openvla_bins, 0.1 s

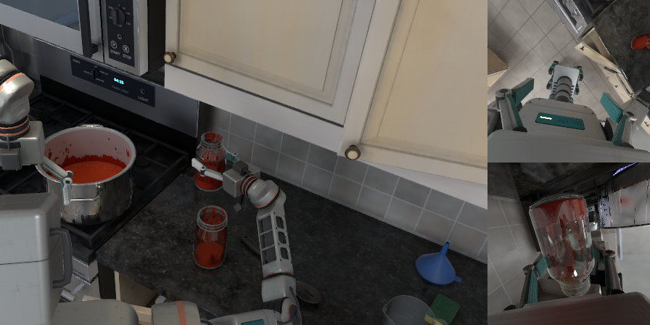R -105 -15 1629, -66 -43 62, -75 34 -57, 95. L -436 82 1056, -10 79 60, 98 -3 21, 144. Camera 2115, 10 -79 -60

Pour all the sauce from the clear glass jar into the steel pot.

116 121 115 128 128 128 133 128 128 128 128 128 128 255
